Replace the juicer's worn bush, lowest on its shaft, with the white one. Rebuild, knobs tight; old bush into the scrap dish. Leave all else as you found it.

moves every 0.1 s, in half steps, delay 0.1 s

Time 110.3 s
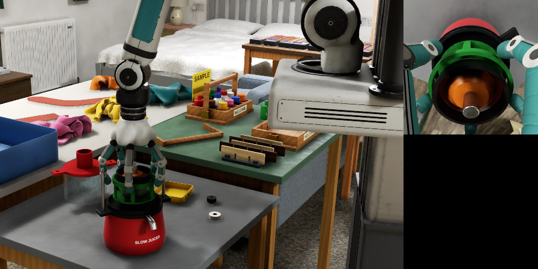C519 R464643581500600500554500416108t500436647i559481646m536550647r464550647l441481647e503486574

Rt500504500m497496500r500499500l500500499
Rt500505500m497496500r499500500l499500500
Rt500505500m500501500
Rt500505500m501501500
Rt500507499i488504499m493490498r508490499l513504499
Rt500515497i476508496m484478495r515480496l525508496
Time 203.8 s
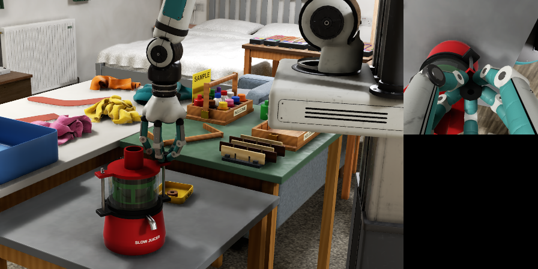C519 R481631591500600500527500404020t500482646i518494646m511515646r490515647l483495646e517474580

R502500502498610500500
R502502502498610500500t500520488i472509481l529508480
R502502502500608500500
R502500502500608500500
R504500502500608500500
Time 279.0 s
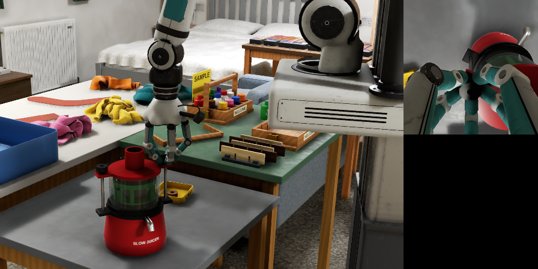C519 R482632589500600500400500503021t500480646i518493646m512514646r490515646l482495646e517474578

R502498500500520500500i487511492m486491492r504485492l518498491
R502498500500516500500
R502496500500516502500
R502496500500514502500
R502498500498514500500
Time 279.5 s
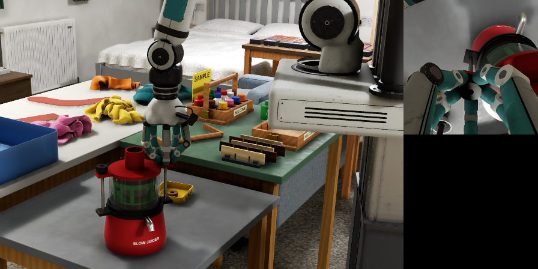C519 R482632589500600500403500523021t500480646i518493646m511514646r490515646l482494646e517474578

R502498500498516500500
R502496500500516500500
R502496500500514500500i487512491
R502498500500514500500
R502498502500516502500
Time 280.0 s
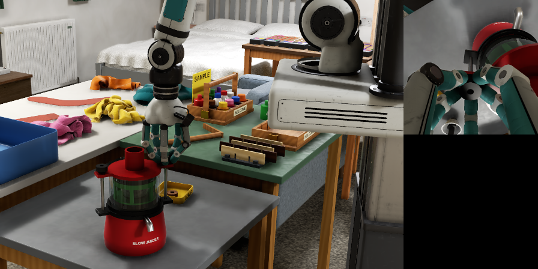C519 R482632589500600500406500535021t500480646i518493646m511514646r490515646l482494646e517474579

R500496502500516502500
R500496502500516500500
R500498502500514500500
R500498502500514500500
R500496502500516500500m486491491r504485492l519498491
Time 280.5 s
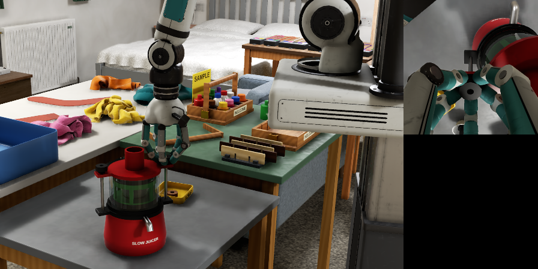C519 R482632589500600500411500546021t500480646i518493646m511514646r490515646l482494646e517475578

R500496502500516500500
R500498502500516502500
R502498502500526502500
R502496502500534500500
R502498502500496500500
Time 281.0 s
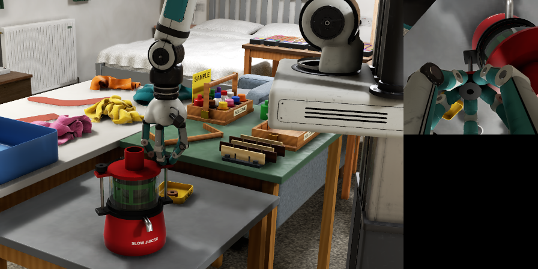C519 R482632589500600500419500559021t500480646i518493646m511514646r490515646l482494647e517474578

hold
hold
hold
hold
R502498502500508500500
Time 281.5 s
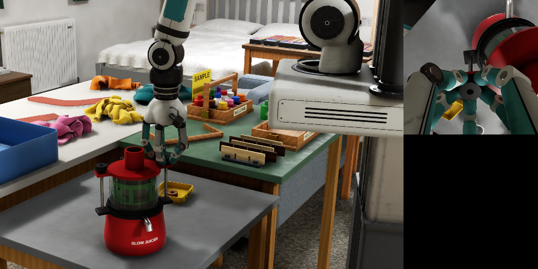C519 R482632589500600500418500557021t500480646i518495646m510515646r488514646l482493647e517474578

R502498502500514502500i486509491m488490492l518501490
R502498502500516502500
R502498502500516500500
R502498502500516500500
R502498502500516500500
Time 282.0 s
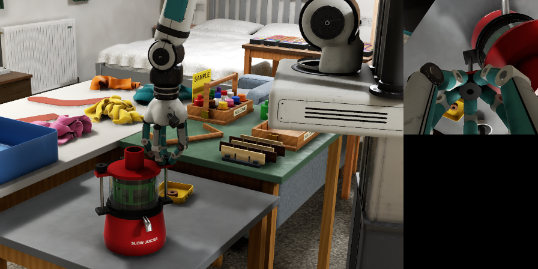C519 R482632589500600500425500566021t500480646i518494646m511514646r489514646l482493647e517474578

R502498502500516500500
R502498502500516502500
R502498502500516502500
R502498502500514500500
R502498502500510500500
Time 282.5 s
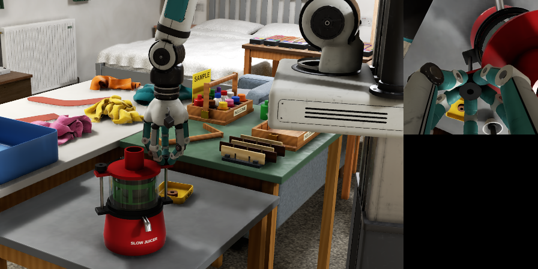C519 R482632589500600500434500575021t500480646i518494646m511514646r489514646l482494647e517474578

hold
Ri486510491m486492492
R502498502
R502498502500500500500t500508496i489507493m491493494r504490494l514501493
R502498502500486500500t500503499i496503498m496498498r501496498l505500498
R502496502500472500500t500499500i501500500m500501500r499500500l500499500
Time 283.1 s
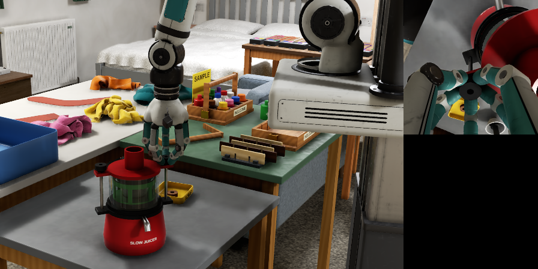C519 R482632589500600500434500575021t500480646i518493646m512514646r490515646l482494647e517474578

R502496502500478500500r499500500l499500500
Rt500499500m500500499r500501500
Ri500500499m501500499l500500499
R504494502t500498499i502499499m502502499r499502499l498499499
R504478502t500497499i503499499m502502500l497499499
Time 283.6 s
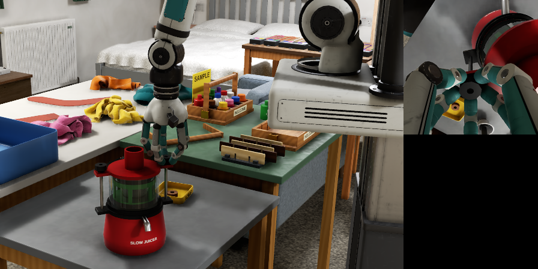C519 R482632589500600500425500567026t500478646i520493646m513516646r488516646l480493647e517474578

R502460500t500498500i502499500
R502452500m501502501r498502501
R502456500i501500501m501503501r498502501l498500501
R502472502r498502501
hold
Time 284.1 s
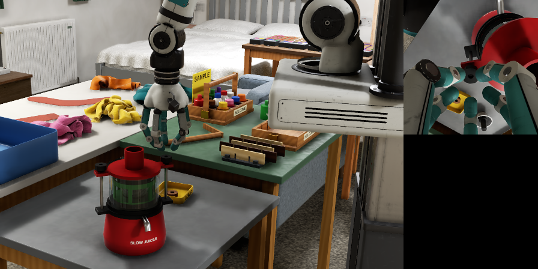C519 R483622589500600500426500567032t500475646i523492646m515519647r486519646l477492646e525469576

Ri501500500
hold
R502496502t500498501i502499500m501502500r499502500l498499500
R500480504t500494501i505498500m503505500r497505500l495498500
R497466512498500502500t500491500i508498500m505507500r495508500l492497500
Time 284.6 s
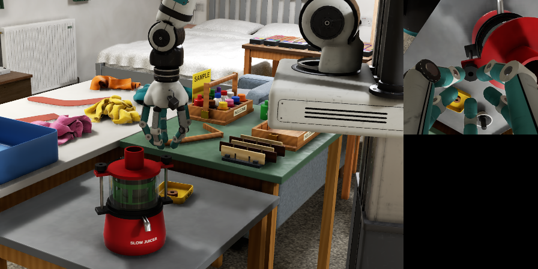C519 R482622589500600500426500567036t500474647i525492646m515521647r485521646l475492647e526468576

R488472541498502502500t500490500i510497500m506509500r493509500l490497500
R478488569500504500500t500489500i511497500m507509500r493509500l489497500
R467508590500504500500t500489500i511496500m507509500r493509500l489497500
R464524598500504500500t500489500i511496500m507509500r493510500l489496500
R464534600500504500500t500489500i511496500m507510500r493510500l489496500
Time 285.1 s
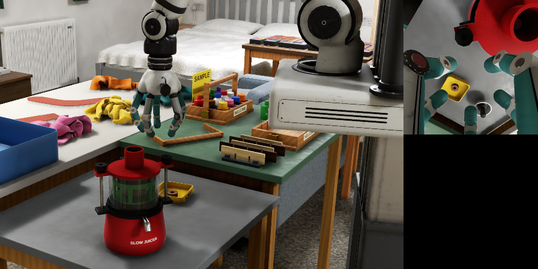C519 R477619604499600499427500568068t500457647i539487646m525533647r476533646l461487647e527468581

R464538598502506500500t500490500i511497500m506509500r494509500l489497500
R465540596502506500500r496506500
R465544596
R467546594502504502500
R467548592502506502500m501501500
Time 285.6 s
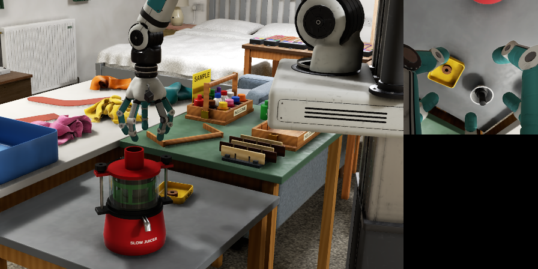C519 R466630630500600499430501571091t500446647i551484646m531543647r469543646l449484647e516482597

R467550590500506500500
R467554590500506500500
R467558588502504502500
R469560584502504502500
R470564578502504502500
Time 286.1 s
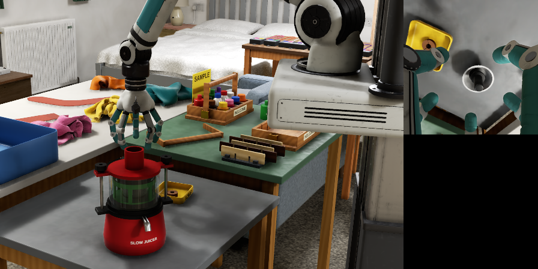C519 R457645654500600499434501575092t500446647i552483646m532544647r468544646l448484647e509502612

R474564568502504502500
R483558547502504500500
R492544527
R497524510
hold
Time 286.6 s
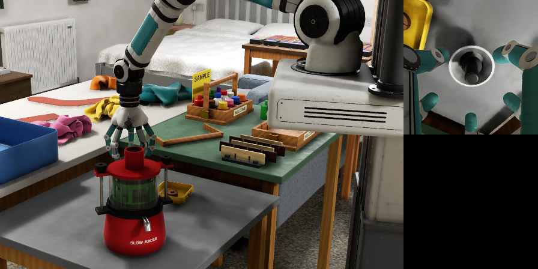C519 R452660668501600499436501577092t500446647i552483646m532544647r468544646l448484647e505523620

hold
hold
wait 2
R500496496
hold
hold
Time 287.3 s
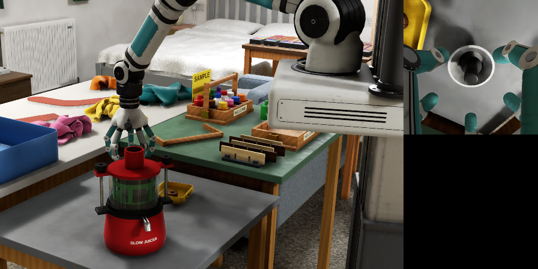C519 R452660668500600500436500577092t500446647i552483646m532544647r468544646l448484647e505524620

hold
R502516498
R502534498
R502552498
R500556500
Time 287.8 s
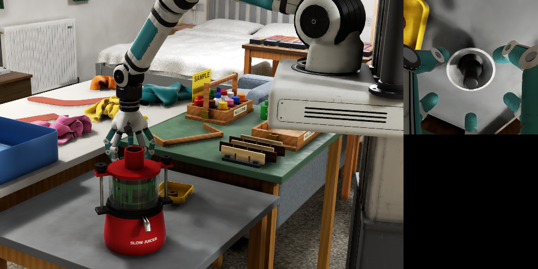C519 R452664667500600500436501577092t500446647i552483646m532544647r468544646l448484647e504527621

R502558500
R502552500
R502540498
R502526498
R500512498
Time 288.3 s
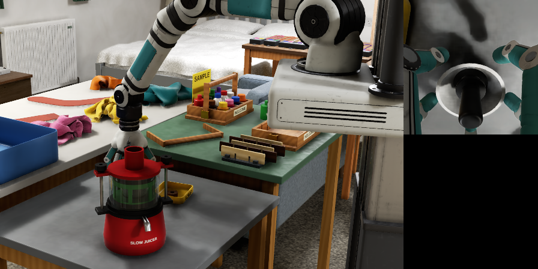C519 R452678668500600499436501577092t500446647i552483646m532544647r468544646l448484647e503540622

hold
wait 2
Rt500504500i497501500m498497500r502497500l504501500
Rt500505500i495501500m497496500r503496500l505501500
Rt500505500m497496500l505501500
Rt500505500i495501500m497496500r503496500l505501500
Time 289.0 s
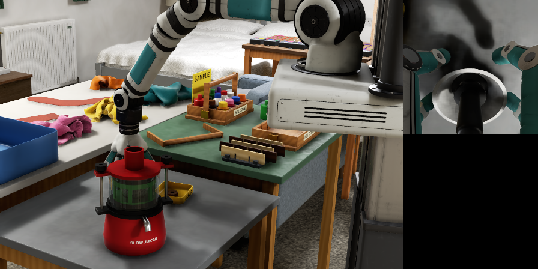C519 R451680668500600500436500577087t500449647i550484646m530542647r470542646l451484647e503542622

Rt500505500i495502500m497496500r503496500l505502500
Rt500505500m497496500r503496500l505502500
Rt500505500i495502500m497496500r503496500l505502500
Rt500506500i495502500m497496500r503496500l506502500
Rt500506500i495501500m497496500r503496500l506502500
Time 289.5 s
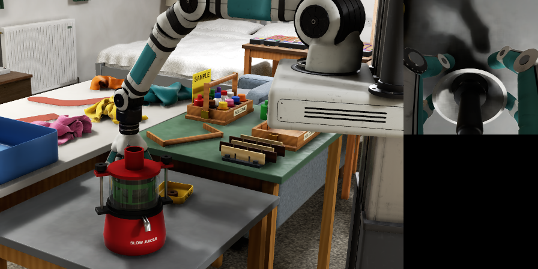C519 R451680668500600500436500577073t500457647i543486647m526536647r474536646l458486647e503542622

Rt500506500i495501500m497496500r503496500l506502500
Rt500506500i495501500m497496500r503496500l506502500
Rt500506500i496502500m497496500r503496500l506502500
Rt500506500i496502500m497496500r503496500l506502500
Rt500506500i496502500m497496500r503496500l506502500
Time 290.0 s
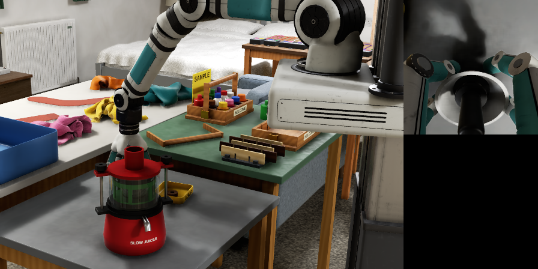C519 R451680668500600500436500577057t500466647i536488646m522530647r478531647l467489647e503542622

Rt500501500i495501500m499499500r499500500l506502500
Ri495501500l501500499
Rt500505498i496501499m496495498r504495498l506502497
Rt500511496i490503496m492488495r509488495l513504494
Rt500515494i484505492m488483492r513483492l520506491
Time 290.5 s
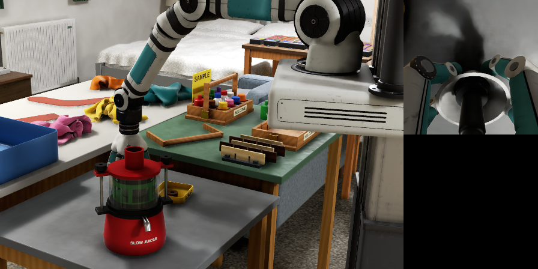C519 R451680668500600500436500577053t500469647i532490647m521529647r478530647l470490647e503542622

Ri483506492m488483491r512483492l520506491
R502492500
R502480500
R502464496
R504452492
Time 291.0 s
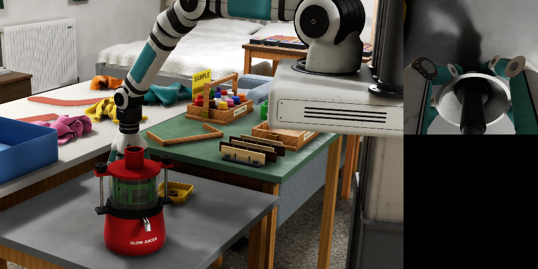C519 R452678668500600500436500577049t500471646i531490646m520528646r480528646l472491646e503540622

R505440476
R507428455
R508420435
R512420425
R513422419
